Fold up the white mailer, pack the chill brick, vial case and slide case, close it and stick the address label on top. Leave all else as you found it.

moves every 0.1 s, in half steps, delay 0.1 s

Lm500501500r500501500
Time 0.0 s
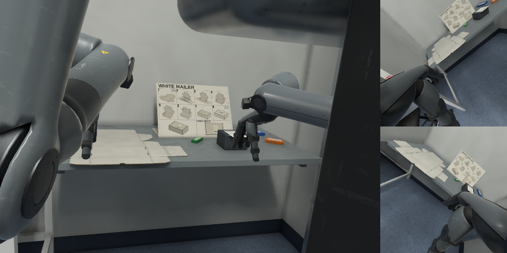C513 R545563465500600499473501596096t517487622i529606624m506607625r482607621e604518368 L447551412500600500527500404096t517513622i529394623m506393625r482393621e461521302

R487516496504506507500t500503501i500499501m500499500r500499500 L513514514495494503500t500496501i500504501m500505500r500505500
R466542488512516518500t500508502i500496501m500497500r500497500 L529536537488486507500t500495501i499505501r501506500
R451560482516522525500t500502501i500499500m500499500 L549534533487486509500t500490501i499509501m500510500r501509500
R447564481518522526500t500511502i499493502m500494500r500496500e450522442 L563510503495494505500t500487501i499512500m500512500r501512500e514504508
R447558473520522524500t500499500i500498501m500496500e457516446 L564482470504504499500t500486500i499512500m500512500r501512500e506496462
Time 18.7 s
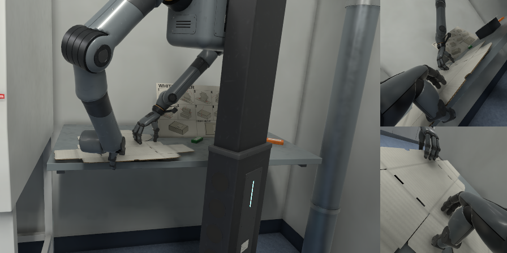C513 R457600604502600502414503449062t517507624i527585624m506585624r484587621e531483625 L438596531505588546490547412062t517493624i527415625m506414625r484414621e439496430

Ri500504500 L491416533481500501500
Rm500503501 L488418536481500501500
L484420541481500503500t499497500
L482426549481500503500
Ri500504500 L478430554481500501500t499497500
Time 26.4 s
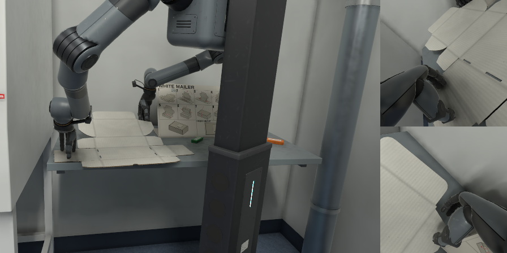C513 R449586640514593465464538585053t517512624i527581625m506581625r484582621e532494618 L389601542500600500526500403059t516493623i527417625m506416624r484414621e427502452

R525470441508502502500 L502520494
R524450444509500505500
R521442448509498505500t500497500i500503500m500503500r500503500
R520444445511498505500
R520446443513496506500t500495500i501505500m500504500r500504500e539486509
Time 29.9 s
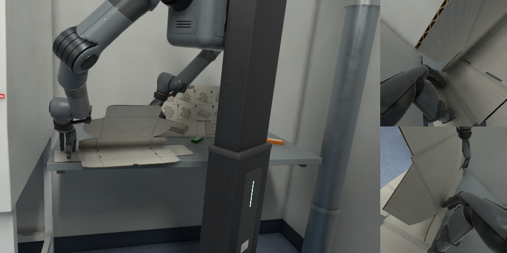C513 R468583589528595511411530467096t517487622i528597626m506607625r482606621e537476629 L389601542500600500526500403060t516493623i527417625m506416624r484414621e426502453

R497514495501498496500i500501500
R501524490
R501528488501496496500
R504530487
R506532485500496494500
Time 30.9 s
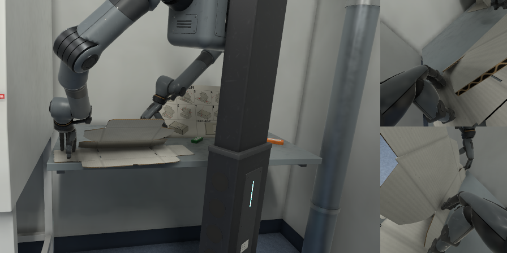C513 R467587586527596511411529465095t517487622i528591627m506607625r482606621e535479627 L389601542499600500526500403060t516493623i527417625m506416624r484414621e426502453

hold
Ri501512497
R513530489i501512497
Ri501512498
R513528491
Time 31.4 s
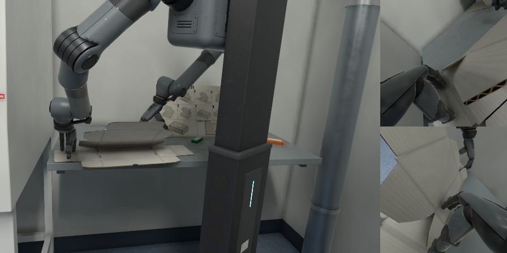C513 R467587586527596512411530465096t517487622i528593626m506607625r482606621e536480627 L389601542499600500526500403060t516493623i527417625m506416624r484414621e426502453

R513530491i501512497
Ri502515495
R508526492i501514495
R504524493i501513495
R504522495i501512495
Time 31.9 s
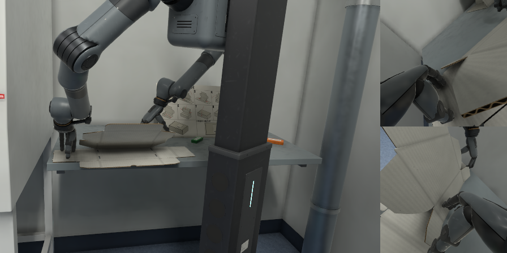C513 R469590585528595512412531465096t517487622i529601625m506607625r482606621e535481626 L389601541499600500525501403059t514493623i527418625m506415624r484414621e426502453

R503518497i501511495
hold
hold
R501514496
hold
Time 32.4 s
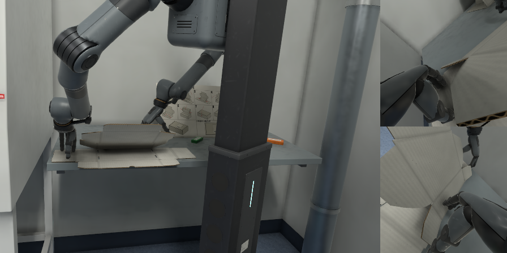C513 R469591585529595512412531464096t517487622i529606624m506607625r482606621e535482626 L389601541499600500526501403059t514492623i527418624m506415624r484414621e426502453

R502518494
R502524492
R505526491
R505526491i501509496
R507528491i501510496
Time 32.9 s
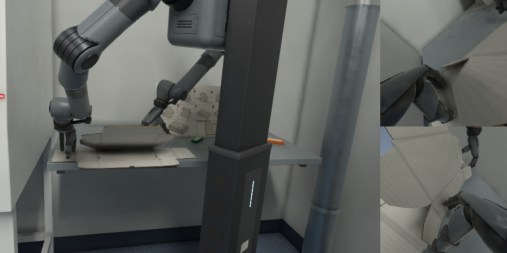C513 R469591584528595512411530465096t517487622i529605624m506607625r482606621e536483626 L389601541499600500526501403059t514492623i527418624m506415624r484414621e426502453

R507528491
R507528491i501511495
hold
R501520496i500504498
Ri500502499
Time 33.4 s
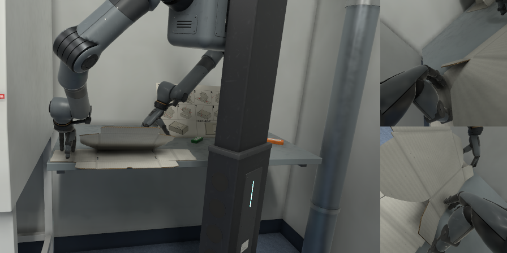C513 R469593583528595511412530464096t517487622i530612621m506607625r482606621e535484625 L389601541499600500526501403058t514492623i527419624m506415624r484414621e426502453

Ri500501500
Ri500499500
R502512494505500491500i500498501
R486502484505510489500i500496502 L503526497
R471490471504520487500i499495502 L503532497
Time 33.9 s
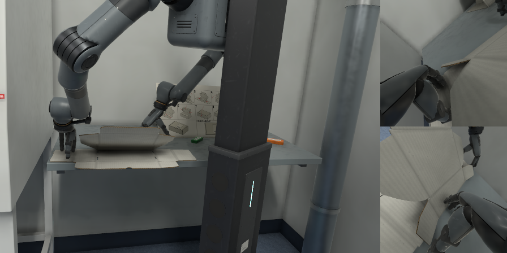C513 R469593583529595512411531466096t517487622i530611621m506607625r482606621e535485624 L389601541499600500526501403058t514492623i527419624m506415624r484414621e426502453

R456482465503520488500i500498501 L504534495
R446480464502516492500
R440484469
R439486472501504498500i500502499
R439488474i500502499
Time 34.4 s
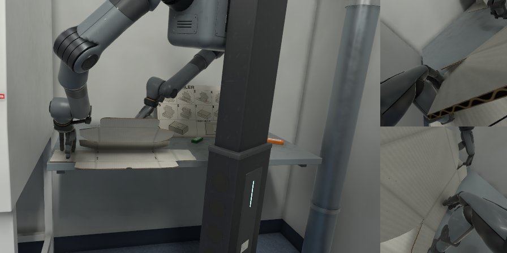C513 R458588575535593508409536480096t517487622i529605624m506607625r482606621e524488620 L389601542499600500526501403059t514494623i527420624m506416624r484414621e426502453

R439492474i500503499e450502480
R437494474500498500500e446500477
R438498476500496500500
R437502480501494498500i500504498
R441506481501494496500
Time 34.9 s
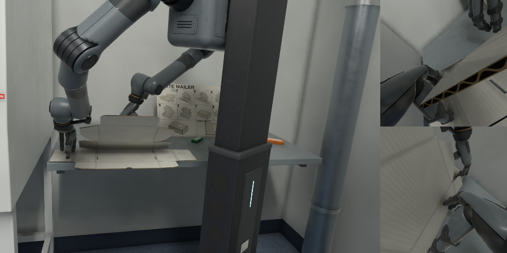C513 R442585568535593509409536479096t517487622i529606624m506607625r482606621e511488614 L389601542499600500526501403059t514494623i527420624m506416624r484414621e426502453

R460506489
R483506495
Ri501507497
Ri501508497
R496506499i501509497
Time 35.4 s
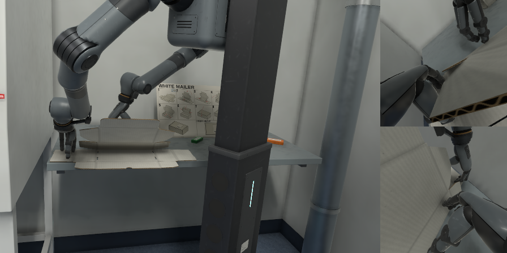C513 R436585566536593510410537478096t517487622i529603625m506607625r482606621e507489610 L389601542499600500526501403059t514494623i527421624m506416624r484414621e426502453

R498514493i501509497
R502524486
R505530481
R506532479i501508497
R508532477
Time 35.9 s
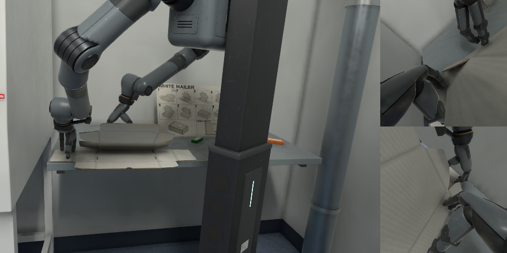C513 R436587565533594510409535479096t517487622i529604624m506607625r482606621e508491609 L389601542499600500526501403059t514494623i527421624m506416624r484414621e426502453

R509532476i501510496 L505534491
R509530476i501511496
Ri501510496
L501534490499498498500
R503524497i500503498 L500534492
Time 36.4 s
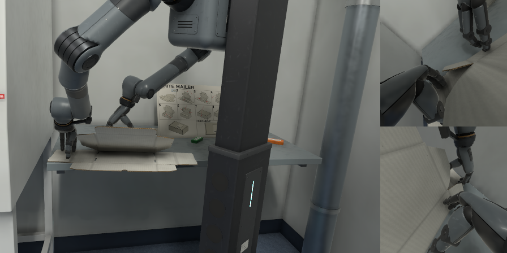C513 R437589562532594509408534478096t517487622i530611621m506607625r482606621e508492608 L389601542499600501525501403060t513494623i527419624m506416624r484414621e426502453

R505526497i500501500
R505528495i500499500
R506528493i500498501
R507530491i500497502
Ri500496502
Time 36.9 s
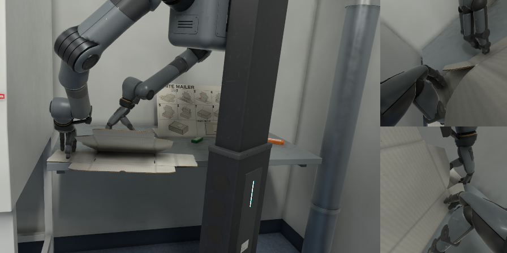C513 R436589562531595509408533479096t517487622i530612621m506607625r482606621e508493608 L389601542499600501525501403060t513494623i527418624m506416624r484414621e426502453

Ri500495502
Ri499495502
Ri499494502
Ri499493502
hold
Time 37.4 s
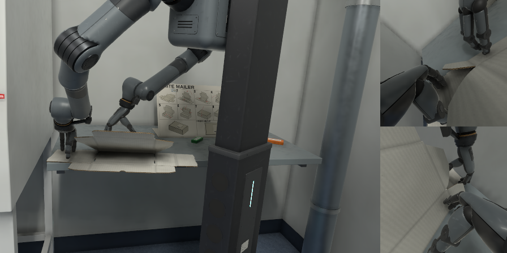C513 R436590561531595508408532479096t517487622i529610622m506607625r482606621e508493608 L389601542499600501525501403060t513494623i527419624m506416624r484414621e426502453

Ri499492503
Ri499491503
Ri499490503
Ri499489503
Ri499488504
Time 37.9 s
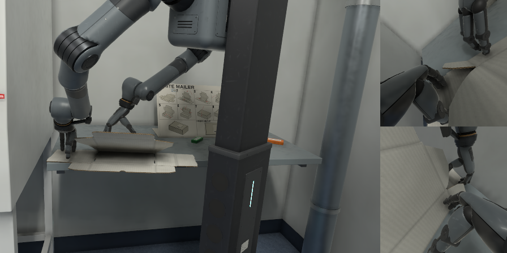C513 R436590561531595508408532479096t517487622i529609622m506607625r482606621e508493607 L389601542499600501525501403060t513494623i527419624m506416624r484414621e426502453

Ri499486504
Ri498484505
Ri498483505
Ri498482505
hold
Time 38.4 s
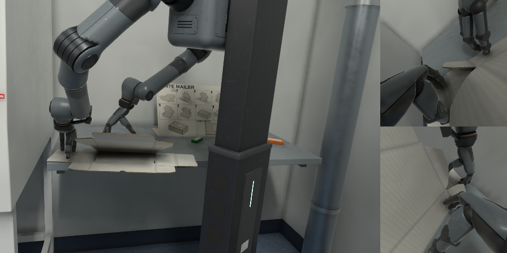C513 R436590561531595508408532479096t517487622i529608623m506607625r482606621e508493607 L389601542499600501525501403060t513494623i527419624m506416624r484414621e426502453

hold
hold
hold
hold
hold
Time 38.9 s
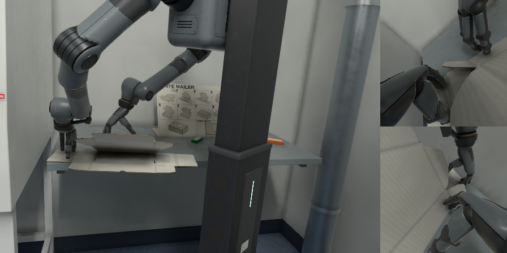C513 R435590561531595508408532479096t517487622i529607623m506607625r482606621e508493607 L389601542499600501525501403060t513494623i527419624m506416624r484414621e426502453

hold
hold
hold
hold
hold
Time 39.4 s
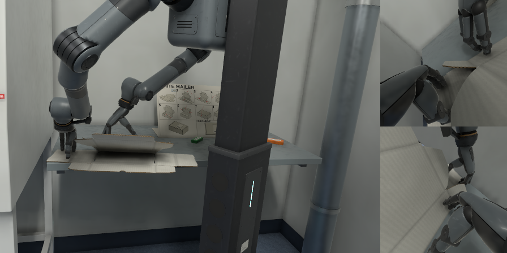C513 R436590561531595508408533479096t517487622i529607623m506607625r482606621e508493607 L389601542499600501525501403060t513494623i527419624m506416624r484414621e426502453

hold
hold
hold
hold
hold
